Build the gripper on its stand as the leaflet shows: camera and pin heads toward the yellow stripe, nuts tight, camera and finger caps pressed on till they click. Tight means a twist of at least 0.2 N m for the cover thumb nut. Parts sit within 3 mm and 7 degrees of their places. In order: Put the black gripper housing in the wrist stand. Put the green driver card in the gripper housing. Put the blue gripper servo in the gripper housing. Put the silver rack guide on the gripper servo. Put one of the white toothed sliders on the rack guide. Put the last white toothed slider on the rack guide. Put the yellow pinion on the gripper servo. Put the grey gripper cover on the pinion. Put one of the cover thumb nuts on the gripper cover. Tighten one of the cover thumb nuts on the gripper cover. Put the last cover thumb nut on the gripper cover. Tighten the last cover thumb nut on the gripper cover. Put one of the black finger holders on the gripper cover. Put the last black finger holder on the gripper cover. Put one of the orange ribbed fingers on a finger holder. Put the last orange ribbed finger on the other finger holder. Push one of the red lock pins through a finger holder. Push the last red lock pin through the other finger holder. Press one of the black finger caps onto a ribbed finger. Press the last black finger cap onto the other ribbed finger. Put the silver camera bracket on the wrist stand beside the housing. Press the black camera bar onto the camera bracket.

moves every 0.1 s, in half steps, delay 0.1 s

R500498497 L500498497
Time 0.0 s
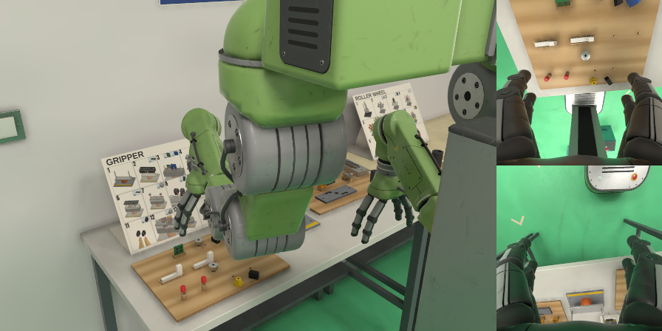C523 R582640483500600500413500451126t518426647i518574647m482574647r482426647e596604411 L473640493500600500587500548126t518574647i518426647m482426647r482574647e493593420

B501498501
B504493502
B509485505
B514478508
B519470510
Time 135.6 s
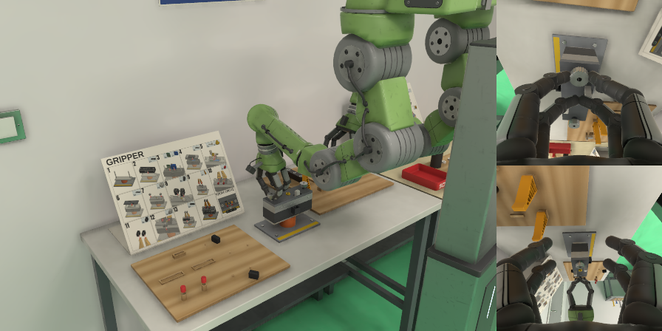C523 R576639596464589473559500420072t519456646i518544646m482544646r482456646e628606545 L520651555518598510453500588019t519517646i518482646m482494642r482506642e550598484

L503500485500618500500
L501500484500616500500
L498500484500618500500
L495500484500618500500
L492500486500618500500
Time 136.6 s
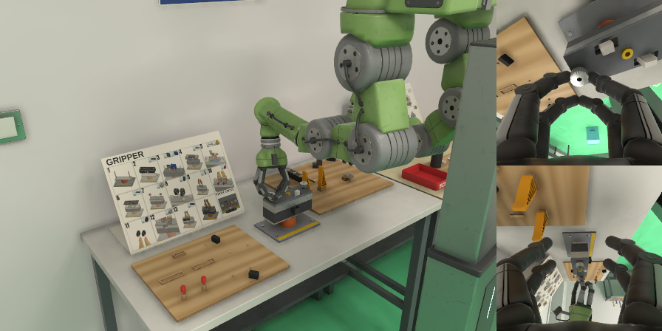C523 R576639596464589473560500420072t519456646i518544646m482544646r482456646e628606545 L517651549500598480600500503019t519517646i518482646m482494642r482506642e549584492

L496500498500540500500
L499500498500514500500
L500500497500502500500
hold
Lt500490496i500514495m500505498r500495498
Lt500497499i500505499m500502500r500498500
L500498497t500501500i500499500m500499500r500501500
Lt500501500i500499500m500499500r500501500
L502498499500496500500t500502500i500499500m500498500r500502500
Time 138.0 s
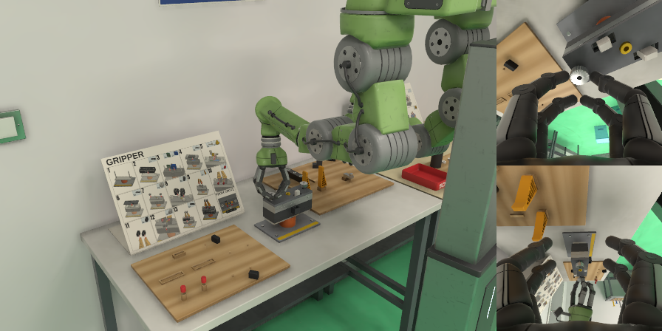C523 R576639596464589473560500420072t519456646i518544646m482544646r482456646e628607545 L518650549506598480595500530027t519521646i518478646m482489643r482510642e548586492

L512496506500380500500i500501500m500492503r500509503
L509498508500378500500i500499500m500494502r500506502
L507498510500378500500i500499500
L504498512500380500500r500502501
L501498512500380500500
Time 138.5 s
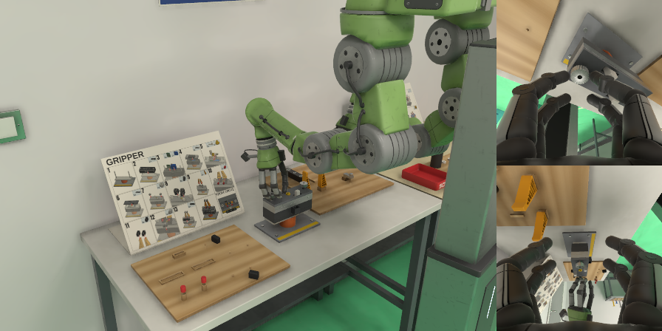C523 R576639596464589473560500420072t519456646i518544646m482544646r482456646e628607545 L521650552520598496519500598027t519521646i518479646m482480646r482520646e548595488

L498500511500380500500
L496500511500378500500
L493500510501378502500
L490500507501378502500
L489500506500378500500
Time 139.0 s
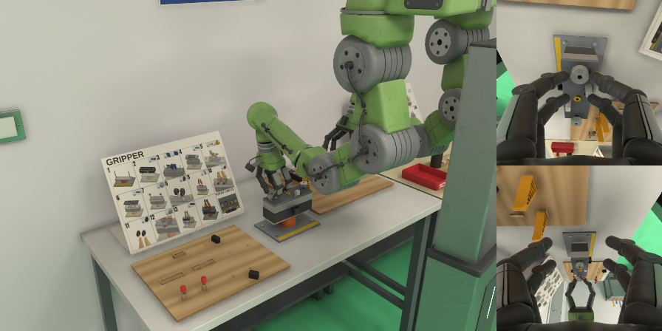C523 R576639596464589473560500420072t519456646i518544646m482544646r482456646e628607545 L519650556512598516423499563027t519521646i518478646m482479646r482521646e552605481

L488498504502378499500
L487498500502378499500
L486500495500378500500
L488500494500380500500
L488500491500378500500
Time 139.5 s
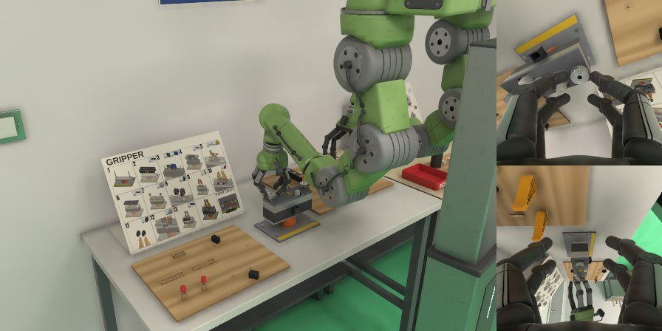C523 R576639596464589473560500420072t519456646i518544646m482544646r482456646e628607545 L515650556492598519408500462027t519521646i518478646m482479646r482521646e555610479

L492500489500378500500
L493498488500378500500
L496500485500378500500
L498500484500378500500
L501500484500378500500
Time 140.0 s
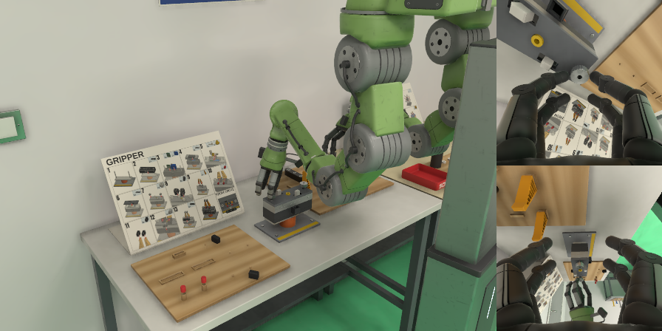C523 R576639596464589473560500420072t519456646i518544646m482544646r482456646e628607545 L513650553480598502490500400027t519521646i518478646m482479646r482521646e554610484

L503500485500384500500
L506502488500400500500
L506502491500426500500
L504500492500458500500
hold
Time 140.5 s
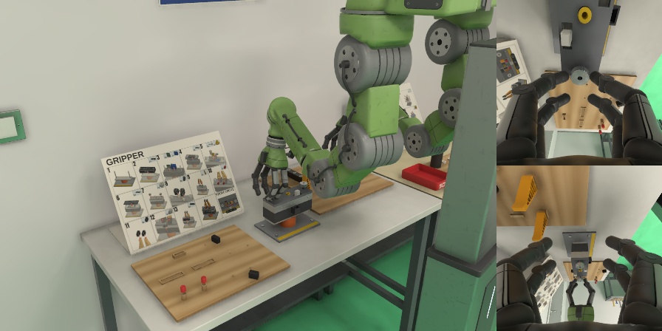C523 R576639596464589473560500420072t519456646i518544646m482544646r482456646e628607545 L514650550485598486569500428027t519521646i518478646m482479646r482521646e552609490

L500498497500498500500
hold
Lt500497500i500502500m500502500r500498500
L502500499t500495500i500505500m500504500r500495500
L502502499
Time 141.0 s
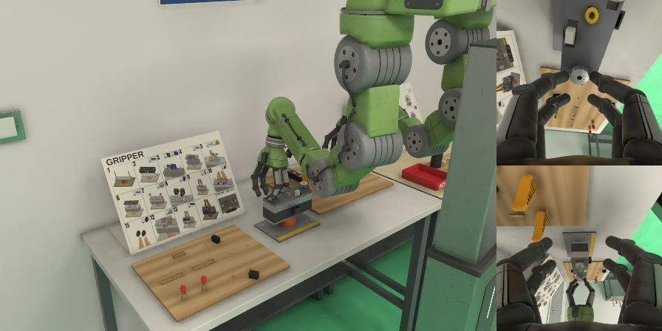C523 R576639596464589473560500420072t519456646i518544646m482544646r482456646e628607545 L514650550485598485571500430023t519519647i518480647m482481646r482519646e551609490

Lt500501500i500500501m500504500r500495500
Li500499500m500504501r500496500
Lm500504500
L500500497500504500500t500493498i500509497m500505498r500494498
L497500500500526500500t500488496i500517494m500512494r500488494
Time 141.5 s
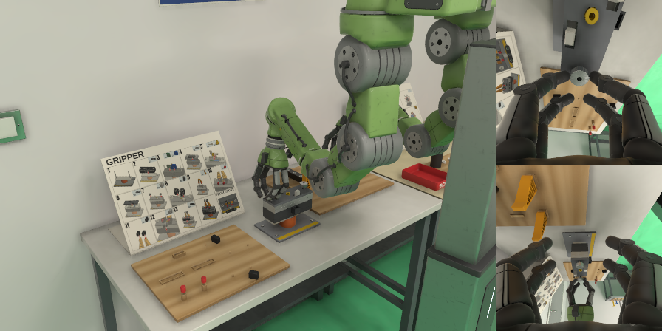C523 R576639596464589473560500420072t519456646i518544646m482544646r482456646e628607545 L514651550485598485570500429023t519519647i518480647m482487646r482513646e552609490

L497498502500554500500t500484494i500522491m500516492r500483492
L496498505500584500500m500512494
L496498508500606500500m500509496r500491496
L498498511500618500500
L500498513502620499500
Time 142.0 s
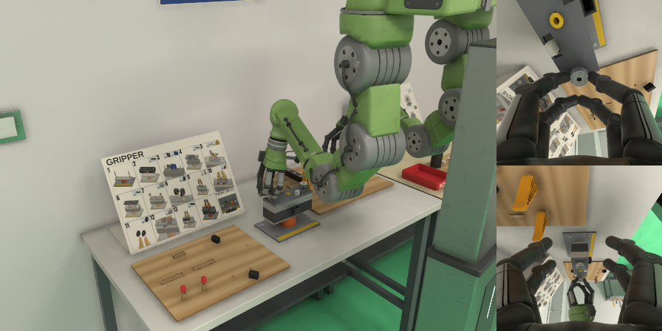C523 R576639596464589473560500420072t519456646i518544646m482544646r482456646e628607545 L513651553479598499503499400019t519517646i518482646m482494642r482505642e554611484

L504498512502620499500
L506498511501620502500
L509498508501620502500
L512498509500620500500
L514498505500620500500
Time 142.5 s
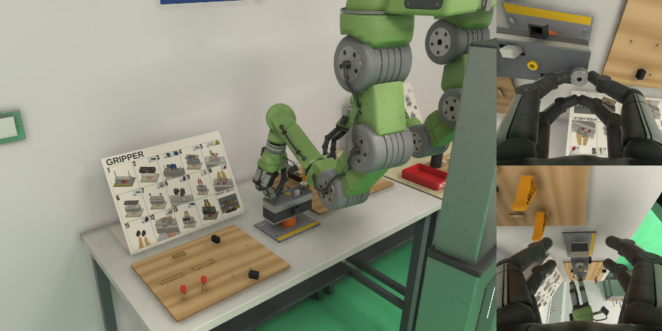C523 R576639596464589473560500420072t519456646i518544646m482544646r482456646e628607545 L515651556489598517414500450019t519517646i518482646m482494642r482505642e555611479

L514498502500620500500
L514498499500620500500
L515498496500620500500
L515498493500620500500
L514498492500620500500
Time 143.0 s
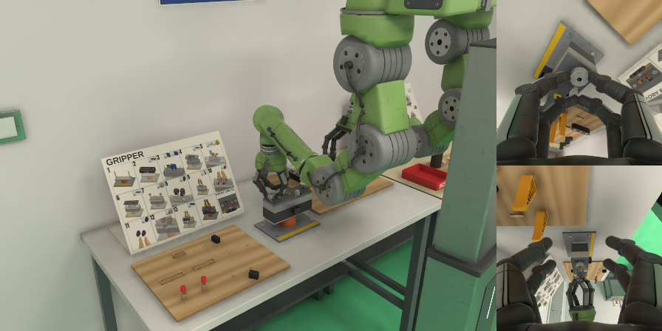C523 R576639596464589473560500420072t519456646i518544646m482544646r482456646e628607545 L519651556510598517414500551019t519517646i518482646m482494642r482505642e552607481

L512498489500620500500
L509498486500620500500
L506498485500620500500
L505498484500620500500
L502498483500620500500
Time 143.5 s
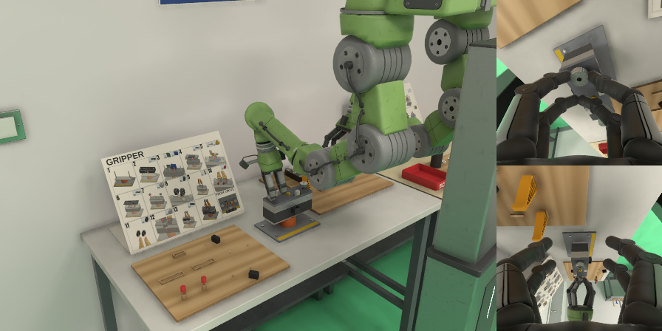C523 R576640596464589473560500420072t519456646i518544646m482544646r482456646e628607545 L521651553520598500503500600019t519517646i518482646m482494642r482505642e548599487

L498498484500620500500
L493498485500622500500
L492498486500620500500
L490498487500620500500
L490498490500616500500
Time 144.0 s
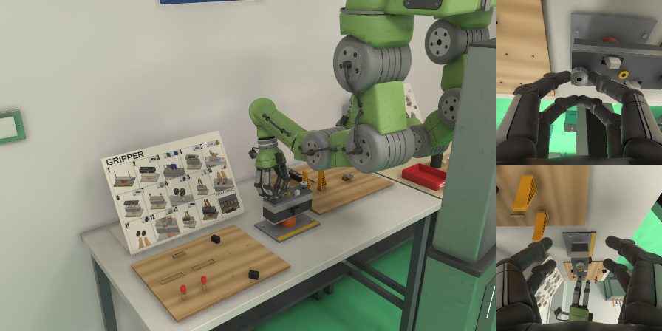C523 R576640596464589473560500420072t519456646i518544646m482544646r482456646e628607545 L519651549510598482589500546019t519517646i518482646m482494642r482505642e548590492

L490498493500600500500
L492498496500574500500
L496500495500542500500
L499498496
Le500482497
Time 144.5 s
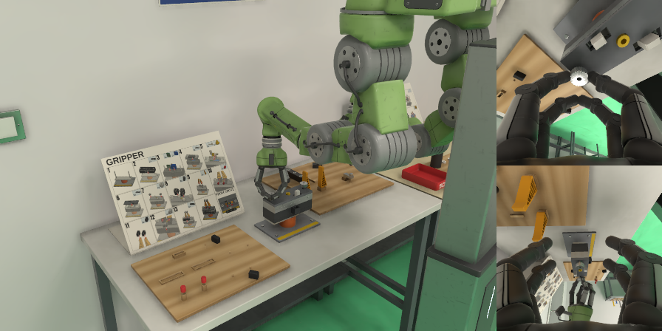C523 R576640596464589473560500420072t519456646i518544646m482544646r482456646e628607545 L516651549498598479600500491020t519517646i518482646m482494642r482505642e550587491

Le500484500
hold
R500498497
Lt499489496i501516494m500506497r500493497
Lt500496499i500506498m500502499r500498499
L500496497t500501500i500499500m500499500r500501500
Lt500501500i500499500m500499500
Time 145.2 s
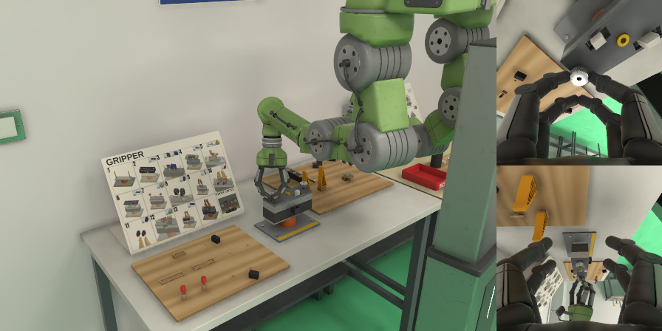C523 R576640596464589473559500420072t519456646i518544646m482544646r482456646e628606545 L516651549498598479600500491021t519518647i518481646m482493643r482506643e550585492

L500498497501496502500t500502500i500499500m500498500r500502500
L503498498501474502500t500502500i500498500m500498500r500502500
L507498500500446500500t500502500m500498500r500503500
L511496502502414499500m500496501r500504501
L512498503502392499500t499500500i500501500m500492502r500509502
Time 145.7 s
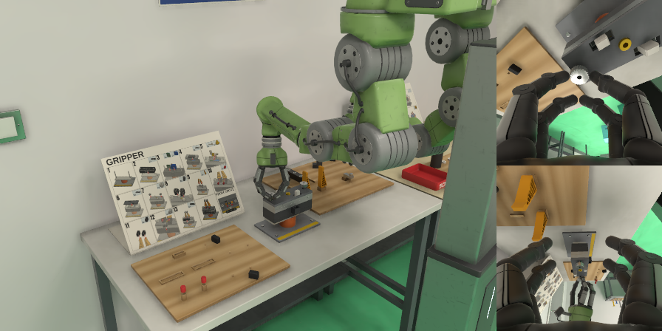C523 R576639596464589473560500420072t519456646i518544646m482544646r482456646e628606545 L518650549503598479599500517027t519521647i518478647m482490643r482509643e549587492

L511496504500382500500i500501500m500491503r500510503
L510496507500380500500m500492503r500509503
L509498508500380500500
L507500510500378500500m500497501r500503501
L504498512500378500500
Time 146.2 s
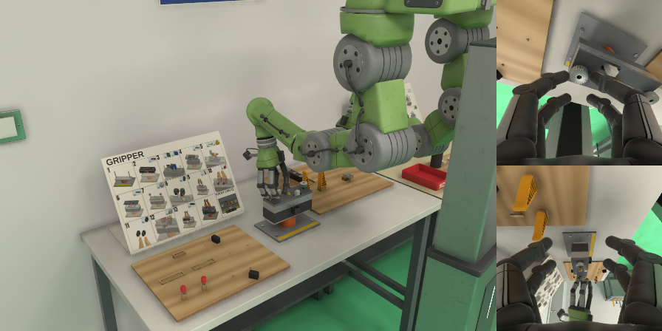C523 R576640596464589473560500420072t519456646i518544646m482544646r482456646e628606545 L521650551519598493535500594026t518521647i518479647m482480646r482520646e548595489

L501498512500380500500
L498500511500380500500r500501500
L496500511500378500500
L492500509500378500500
L490498507500380500500
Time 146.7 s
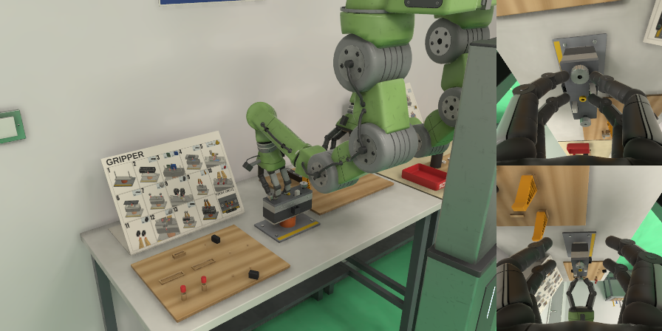C523 R576640596464589473560500420072t519456646i518544646m482544646r482456646e628606545 L520650555515598514434500575026t518521647i518479647m482479647r482521647e551605482

L488500504500380500500
L487500502500378500500
L486500498500378500500
L486498495501378502500
L487498492501378502500
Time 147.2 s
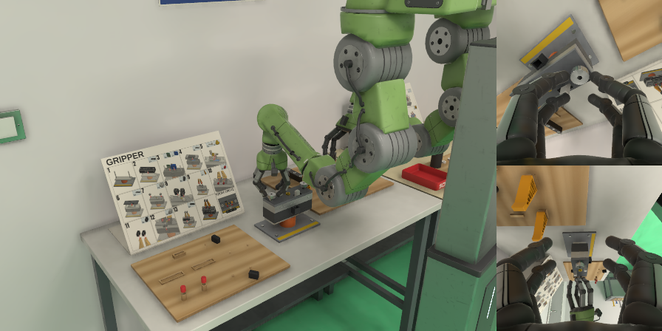C523 R576639596464589473560500420072t519456646i518544646m482544646r482456646e628606545 L516650556495598520402500478026t518521647i518479647m482479647r482522647e555610479

L490498490500378500500
L492500489500378500500
L493500488500380500500
L496502485500380500500
L498500484500378500500
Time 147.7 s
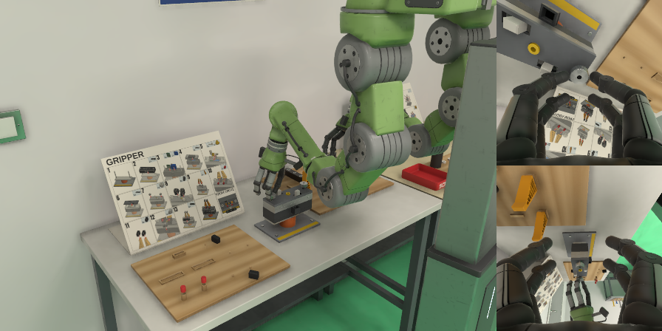C523 R576640596464589473560500420072t519456646i518544646m482544646r482456646e628606545 L513650554480598505473500404026t518521647i518479647m482479647r482522647e554610483

L503500485500378500500
L506500485500384500500
L506500488500402500500
L504500489500426500500
L502500493500458500500
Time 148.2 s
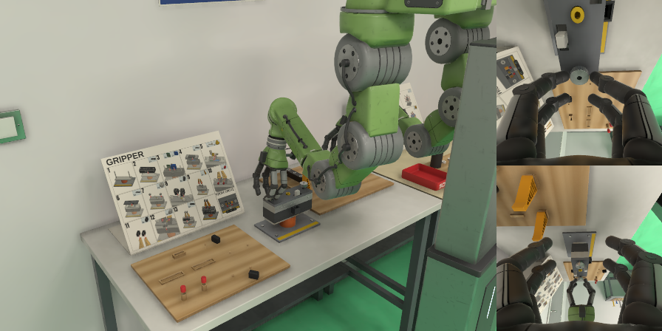C523 R576640596464589473560500420072t519456646i518544646m482544646r482456646e628606545 L514650550484598486565500424026t518521647i518479647m482479647r482522647e552609490

L502500496500484500500
hold
hold
Lt500495500i500505500m500505500r500495500
L500500497
L500502497t500495500i500505500m500505500r500495500
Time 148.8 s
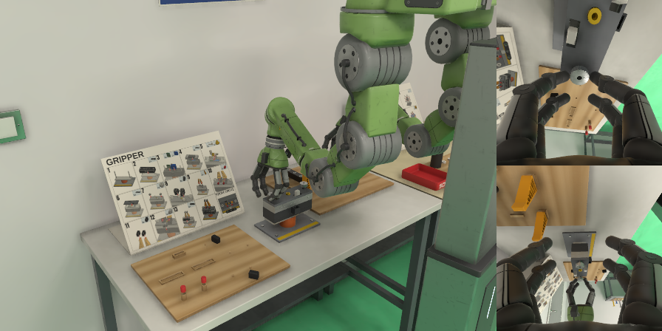C523 R576639596464589473560500420072t519456646i518544646m482544646r482456646e628606545 L514651550486598485574500433023t518519647i518480647m482481647r482520647e551609490

Lt500500499i500500499m500505500r500495500
Lt500495498i500507497m500505498r500496498
L502500499500504500500t500490496i500515494m500511495r500489495
L498500501500526500500t500485494i500521492m500516492r500484492e504498492
L497500502500554500500t500485494i500521492m500514494r500486494
